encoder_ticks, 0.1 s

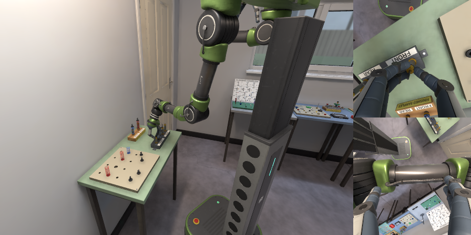R joints 3 81 130 2 110 -1, 250 -232 1642, 0 0 -100, 100 0 0, 126, tips 0 -75 146, 12 74 147, -12 74 147. L joints -1 6 79 -34 -87 -85, 497 260 908, 1 -11 -99, -3 99 -11, 5, tips 0 11 145, 12 -12 146, -12 -11 147. Torso joints 833. Base. Camera -365 775 1537, 70 -57 -43, -63 -78 2
2078,2966,3524,2069,3296,2032,126,0,-75,146,12,74,147,-12,74,147,2038,2118,2946,1664,1055,1084,5,0,11,145,12,-12,146,-12,-11,147,833,0,0,2048

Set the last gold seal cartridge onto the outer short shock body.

2078,2966,3523,2068,3296,2032,126,0,-75,146,12,74,147,-12,74,147,2038,2113,2946,1662,1091,1037,0,0,6,143,12,-9,145,-12,-7,145,833,0,0,2048
